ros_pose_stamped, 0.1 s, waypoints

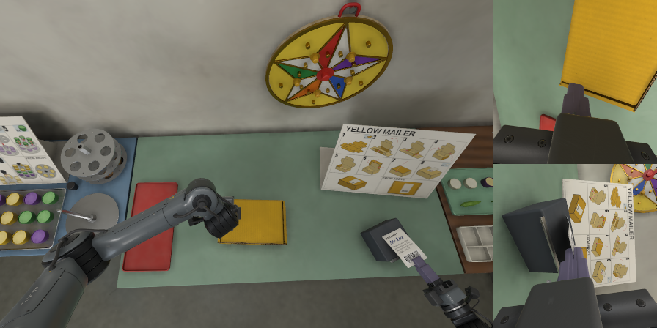R 199 -548 116, 89 38 -25, 23 10 97, 0. L 361 61 147, 31 0 -95, -95 0 -31, 0. Base. Head 0 69. Camera 215 0 937, 36 0 -93, 0 -100 0
right_pose: {position: {x: 0.1991, y: -0.5484, z: 0.1163}, orientation: {x: 0.434, y: 0.662, z: 0.510, w: 0.336}}
right_gripper: {position: 0.0000}
left_pose: {position: {x: 0.3614, y: 0.0606, z: 0.1470}, orientation: {x: -0.700, y: 0.697, z: -0.111, w: 0.108}}
left_gripper: {position: 0.0000}
base: {forward: 0.0000, left: 0.0000, turn_left: 0.000}
head: {pan: 0.001, tilt: 1.199}

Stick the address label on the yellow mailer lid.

right_pose: {position: {x: 0.2061, y: -0.4854, z: 0.1651}, orientation: {x: 0.431, y: 0.667, z: 0.508, w: 0.334}}
right_gripper: {position: 0.0004}
left_pose: {position: {x: 0.3642, y: 0.0617, z: 0.1488}, orientation: {x: -0.700, y: 0.697, z: -0.111, w: 0.108}}
left_gripper: {position: 0.0001}
base: {forward: -0.0001, left: 0.0001, turn_left: 0.000}
head: {pan: 0.004, tilt: 1.198}
